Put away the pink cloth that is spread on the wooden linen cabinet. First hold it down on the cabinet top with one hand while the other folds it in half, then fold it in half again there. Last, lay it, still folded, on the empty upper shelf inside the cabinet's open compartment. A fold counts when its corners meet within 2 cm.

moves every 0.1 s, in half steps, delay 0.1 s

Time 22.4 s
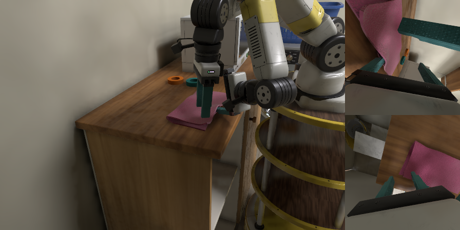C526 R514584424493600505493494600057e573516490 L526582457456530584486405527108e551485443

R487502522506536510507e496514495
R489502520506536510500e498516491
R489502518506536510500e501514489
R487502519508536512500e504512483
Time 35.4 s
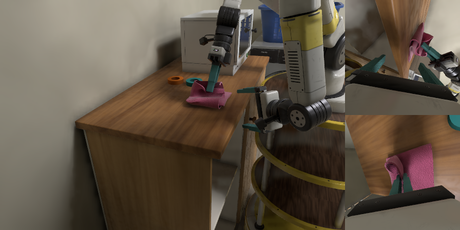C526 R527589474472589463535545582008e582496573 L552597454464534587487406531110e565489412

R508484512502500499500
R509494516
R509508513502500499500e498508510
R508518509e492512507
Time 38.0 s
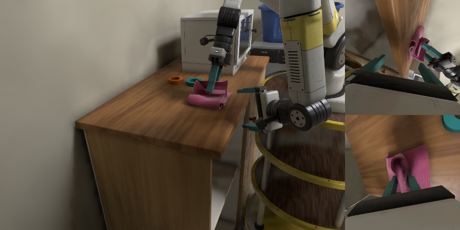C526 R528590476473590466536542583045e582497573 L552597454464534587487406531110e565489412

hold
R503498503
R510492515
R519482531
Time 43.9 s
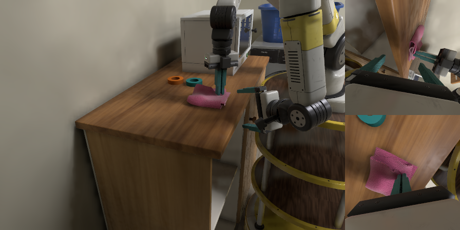C526 R537594479499600500597501525004e578490549 L552597454464534587487406531110e565489412

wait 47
R504490502
R507482505
R508482509
R510486512
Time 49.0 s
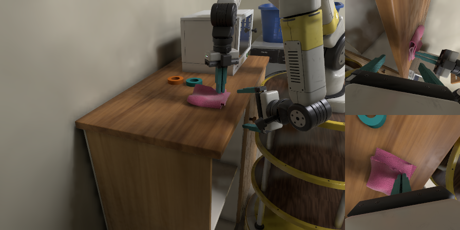C526 R537591480498600500597502525004e579489550 L552597454464534587487406531110e565489412

R513492515
R515498514
R512508511
R508512509
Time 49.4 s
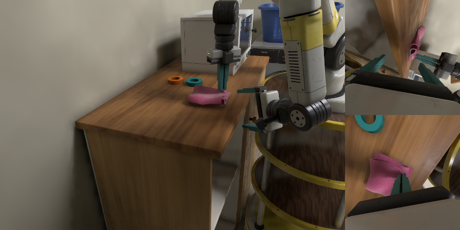C526 R539591482498600500597502525004e582487552 L552597454464534587487406531110e565489412

R505510506
hold
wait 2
R503500500500500500515
R504502502500500500533
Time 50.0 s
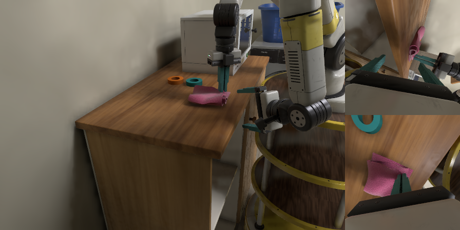C526 R540592483499600500597501525004e582487552 L552597454464534587487406531110e565489412

R510502502
R515500505e501500507
R518498506e503498510
R521498506e505496506
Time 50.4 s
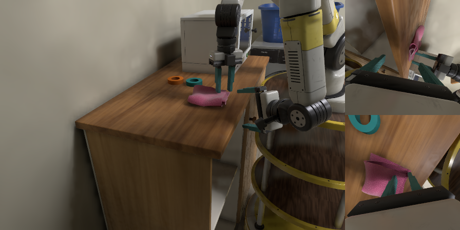C526 R542593484499600500597501525037e582487553 L552597454464534587487406531110e565489412

R524496503500500500497e510492505
R528492505e512488505
R531492505e514488507
R531496505
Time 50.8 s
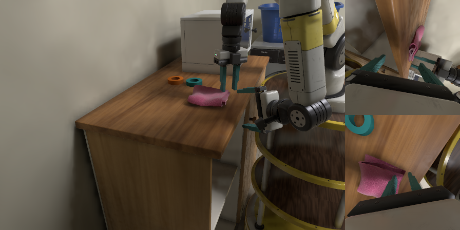C526 R547592485499600500597501525034e584485554 L552597454464534587487406531110e565489412

R528498505
R527494503500500500503
R521478503
R510462502500498500500
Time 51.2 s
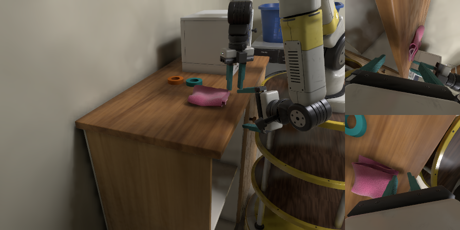C526 R552591485499600500597501525034e587482555 L552597454464534587487406531110e565489412

R492458499500490500500
R475460498500482500500e492510509
R468470496500474500500
R463480497500468500500
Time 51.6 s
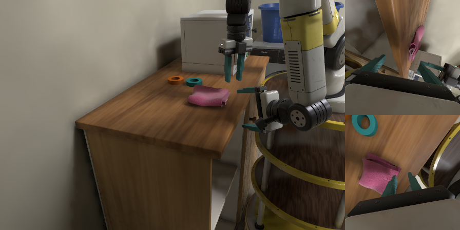C526 R549582485498600500594502534037e590480556 L552597454464534587487406531110e565489412

R462486496502464499500
R462488496502464499503
R461492494500466500500e467534499
R459494496500466500500
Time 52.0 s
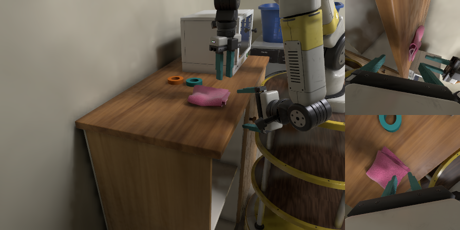C526 R540580484500600500582501558037e584485557 L552597454464534587487406531110e565489412

R459496496500466500500
R459498496501466502500
R459500496501466502500
R461500497500466500500
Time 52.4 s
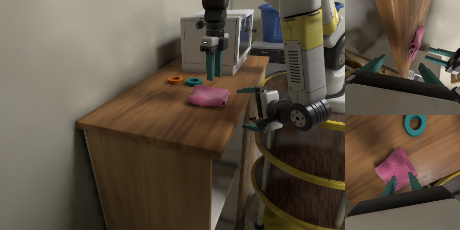C526 R530579483500600500564500577040e578492555 L552597454464534587487406531110e565489412

R461500497500466500500e471536491
R463502497500470500500e474536491
R479502497500482500500
hold
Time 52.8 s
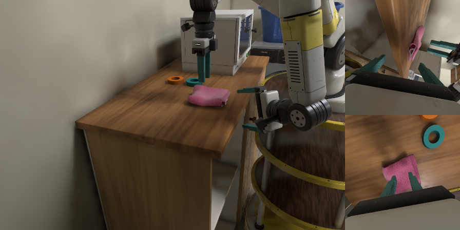C526 R522580482501600500544500590040e573499553 L552597454464534587487406531110e565489412

hold
R503498503500500503500
R501498502
hold
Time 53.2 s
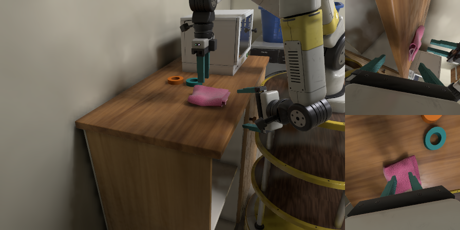C526 R521580482500600500543500590040e572500553 L552597454464534587487406531110e565489412

hold
hold
R491520505500500500527
R480540507
R480550507
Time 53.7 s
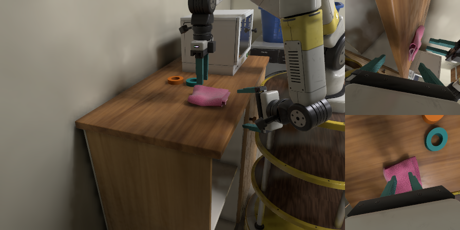C526 R520583482500600500543500590040e572500553 L552597454464534587487406531110e565489412

R487550506e482534500
R495542504
R502532499
R512518487
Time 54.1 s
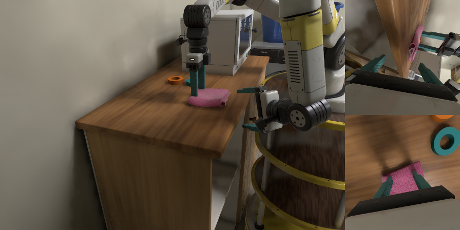C526 R517593483500600500543500590067e568506553 L552597454464534587487406531110e565489412

R523506475
R533500461
R537500455e495500475
R540500452
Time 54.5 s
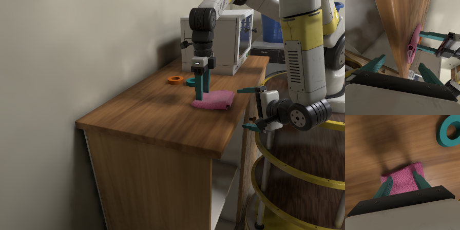C526 R520594478500600500543500590067e568506550 L552597454464534587487406531110e565489412

R540500452
R540500452
R538500452
R539500450e495504470
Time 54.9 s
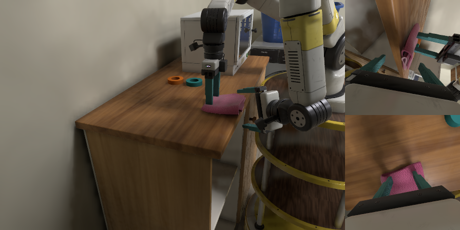C526 R529594466500600500543500590067e568504543 L552597454464534587487406531110e565489412

R540500452
R536502459
R529502467
R518500482
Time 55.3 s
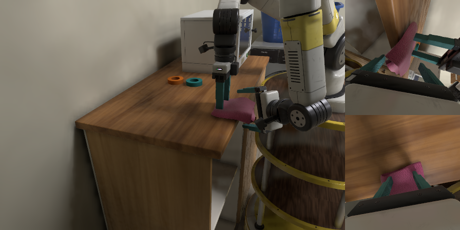C526 R536594457500600500543500590067e567504537 L552597454464534587487406531110e565489412

hold
hold
hold
hold
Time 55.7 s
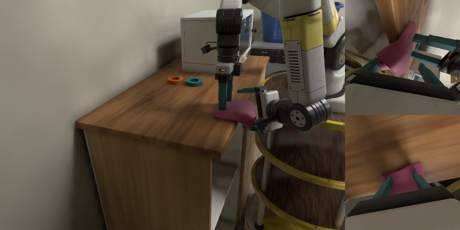C526 R537594455500600500543500590067e568504535 L552597454464534587487406531110e565489412

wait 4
L501496502500500500485
L503496500500500500466
L504496499
L505496496498500501460
L509496492498500501463
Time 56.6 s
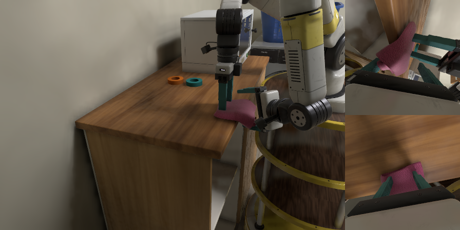C526 R537594455500600500543500590067e568504535 L552597453464534587487406531095e566488412

L515496490500500500468
L516494488
L515494490500500500490
L512496492500500500490
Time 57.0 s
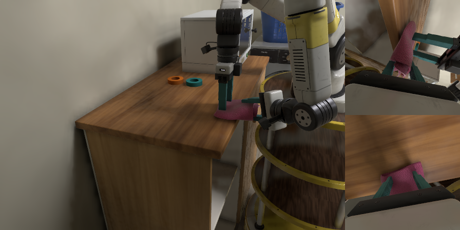C526 R537594455500600500543500590067e568504535 L554596452464534587487406532042e567488411

L510496494500500500490
L508500493500500500490
L506502495500500500490
R501502502 L505502496
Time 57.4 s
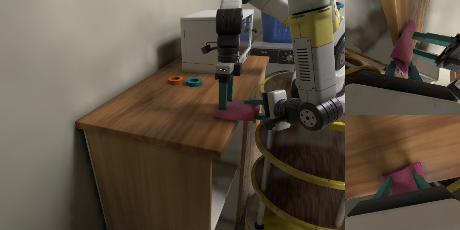C526 R538594455500600500543500590066e568504535 L556596450464535587486406532032e568488411

hold
hold
L504498499498500501490
L504498499498500501490
L504500499500500500490
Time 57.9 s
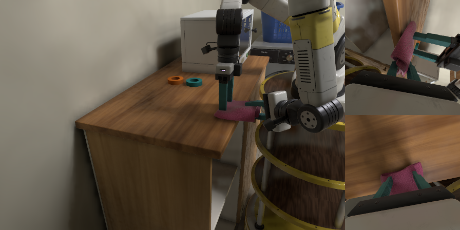C526 R538594455500600500543500590067e567504535 L556596449464534587487406531026e568488410

hold
L503500500500500500491
L503498500498500501491
L503498500498500501493
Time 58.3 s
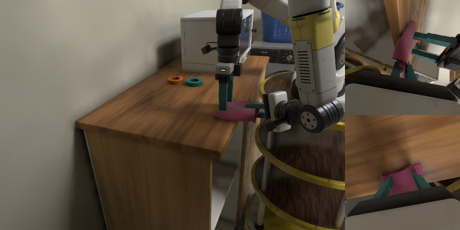C526 R538594455500600500543500590066e567504535 L556596449464534587487406531013e568489410

L504500499500500500493
L504500499500500500493
hold
L503500500497500500494
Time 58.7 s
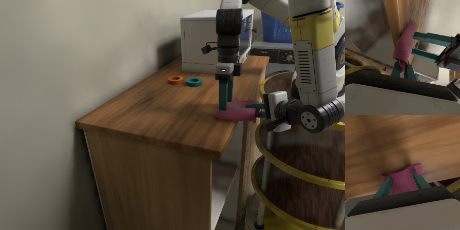C526 R538594455500600500543500590066e567504535 L556596449463534587487406531012e568489410

L502500499497500500494
L502500499500500500494
hold
L504500499
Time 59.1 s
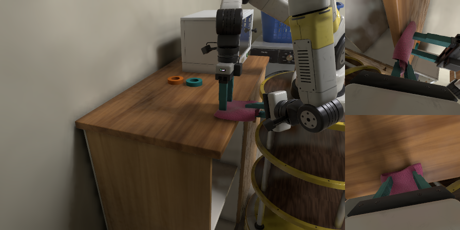C526 R538594455500600500543500590067e567504535 L556596449464534587487406531012e568488410

hold
hold
hold
L503500500498500501528
hold
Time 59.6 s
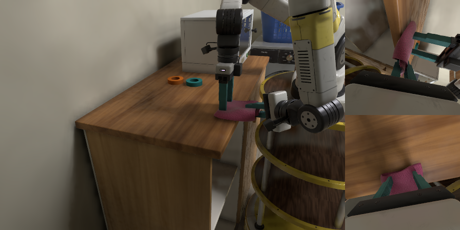C526 R538594455500600500543500590067e567504535 L556596449464534587487406531025e568489410

hold
hold
R501500504 L501500502503500500517
R495500507 L499500498507500502500
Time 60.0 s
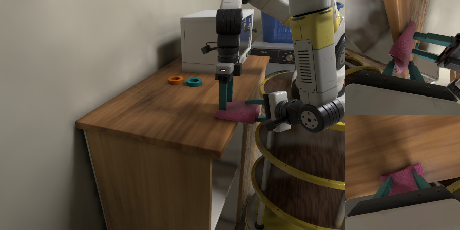C526 R538594455500600500543500590067e567504535 L556596449463534587487406531050e568488410

R491500508 L497502497512500505516
R489500509 L497504497514500507500
R489502509 L497504497514500507517
R489502509 L497502497514500507500
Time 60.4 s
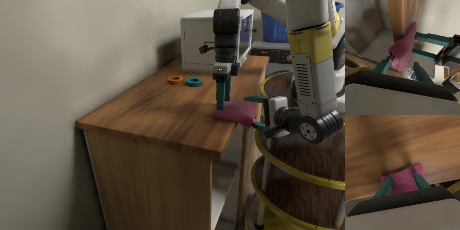C526 R535594456500600500543500590067e567504535 L555597448462525589490403523083e566495405

R489500509 L496502498512500505500
R494500505 L493502501
L490500506
L489498509
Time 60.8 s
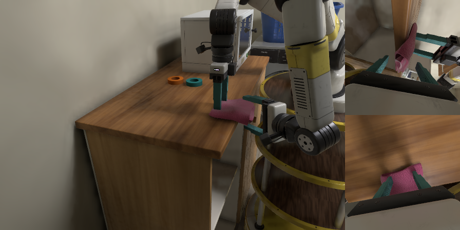C526 R534594457500600500543500590067e567505536 L553598448462518591493402516090e564501401

L491498508
hold
hold
hold
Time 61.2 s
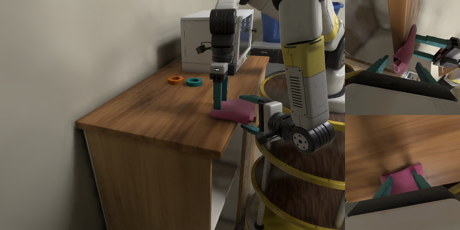C526 R534594457500600500543500590067e567505536 L551598449462518591493402516090e563500403

L503486500500500500490
L503476500500500500480
L507482499
L512494495501500502470
L513500494
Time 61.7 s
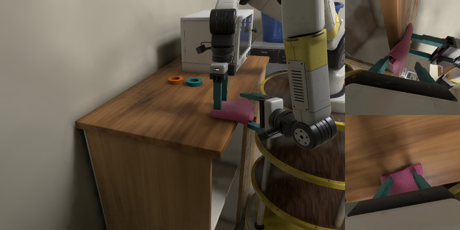C526 R534594457500600500543500590067e567505535 L552595449462518591493402516073e565497404

L513500494500500500488
L512498495
L510494497500500500488
L507492496
